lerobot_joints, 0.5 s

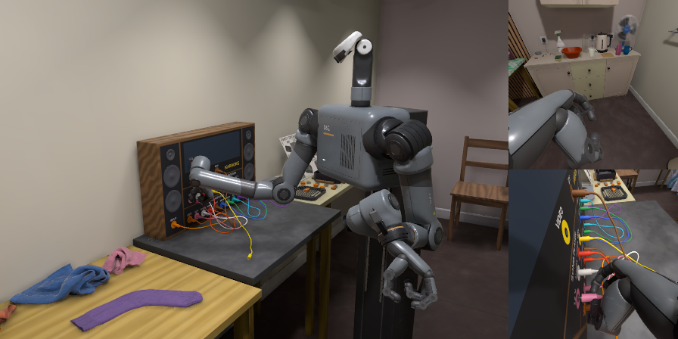R joints 14 11 28 87 -25 -100 155, 441 -594 126, 46 -43 -77, -88 -16 -44, 0, tips 14 35 107, 25 56 109, 6 45 63, -14 42 56. L joints -21 3 13 136 -31 -100 114, 315 498 212, 50 23 -84, 60 -79 13, 11, tips 18 -27 108, 26 -65 109, 6 -44 75, -13 -40 67. Torso joints 773. Base. Camera 917 1051 702, -41 -88 -25, -91 42 -1
{"right_j1.pos": 14.1, "right_j2.pos": 11.2, "right_j3.pos": 28.5, "right_j4.pos": 87.1, "right_j5.pos": -24.5, "right_j6.pos": -100.5, "right_j7.pos": 154.8, "right_grip.pos": 0, "right_thumb_x.pos": 14.4, "right_thumb_y.pos": 35.2, "right_thumb_z.pos": 107.0, "right_index_x.pos": 24.8, "right_index_y.pos": 56.1, "right_index_z.pos": 109.1, "right_middle_x.pos": 5.6, "right_middle_y.pos": 45.3, "right_middle_z.pos": 63.3, "right_ring_x.pos": -13.5, "right_ring_y.pos": 42.4, "right_ring_z.pos": 56.5, "left_j1.pos": -20.6, "left_j2.pos": 3.2, "left_j3.pos": 12.7, "left_j4.pos": 135.5, "left_j5.pos": -31.2, "left_j6.pos": -100.0, "left_j7.pos": 113.9, "left_grip.pos": 11, "left_thumb_x.pos": 17.7, "left_thumb_y.pos": -27.5, "left_thumb_z.pos": 107.6, "left_index_x.pos": 25.6, "left_index_y.pos": -64.8, "left_index_z.pos": 108.7, "left_middle_x.pos": 5.6, "left_middle_y.pos": -44.2, "left_middle_z.pos": 75.5, "left_ring_x.pos": -13.1, "left_ring_y.pos": -40.2, "left_ring_z.pos": 66.9, "t1.pos": 772.8, "forward.pos": 0.0, "left.pos": 0.0, "turn_left.pos": 0.0}

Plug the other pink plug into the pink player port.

{"right_j1.pos": 14.9, "right_j2.pos": 11.8, "right_j3.pos": 28.5, "right_j4.pos": 86.0, "right_j5.pos": -24.9, "right_j6.pos": -100.2, "right_j7.pos": 155.4, "right_grip.pos": 0, "right_thumb_x.pos": 20.3, "right_thumb_y.pos": 51.2, "right_thumb_z.pos": 98.9, "right_index_x.pos": 23.7, "right_index_y.pos": 39.1, "right_index_z.pos": 98.1, "right_middle_x.pos": 5.6, "right_middle_y.pos": 45.4, "right_middle_z.pos": 63.4, "right_ring_x.pos": -13.4, "right_ring_y.pos": 42.4, "right_ring_z.pos": 56.6, "left_j1.pos": -20.5, "left_j2.pos": 3.2, "left_j3.pos": 12.5, "left_j4.pos": 135.5, "left_j5.pos": -31.4, "left_j6.pos": -100.1, "left_j7.pos": 113.9, "left_grip.pos": 11, "left_thumb_x.pos": 17.7, "left_thumb_y.pos": -27.6, "left_thumb_z.pos": 108.0, "left_index_x.pos": 25.7, "left_index_y.pos": -64.8, "left_index_z.pos": 108.7, "left_middle_x.pos": 5.6, "left_middle_y.pos": -44.2, "left_middle_z.pos": 75.4, "left_ring_x.pos": -13.2, "left_ring_y.pos": -40.3, "left_ring_z.pos": 67.4, "t1.pos": 773.0, "forward.pos": 0.0, "left.pos": 0.0, "turn_left.pos": 0.0}
